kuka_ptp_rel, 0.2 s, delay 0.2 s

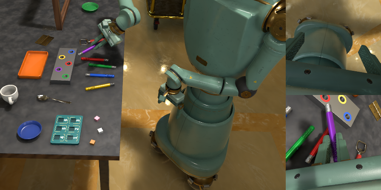R joints 52 69 -73 132 52 -110 89, 445 -371 883, 57 -43 -71, 4 -84 54, 13. L joints 11 -3 -52 92 40 -117 91, 284 -23 665, 0 0 -100, 0 -100 0, 110. Torso joints 306. Camera 1046 564 1712, -49 -50 -72, -76 65 7

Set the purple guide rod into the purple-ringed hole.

R: PTP_REL {A1 4.88, A2 -2.59, A3 -1.48, A4 -5.00, A5 2.01, A6 1.54, A7 -26.10}
R: GRIP(0.0)
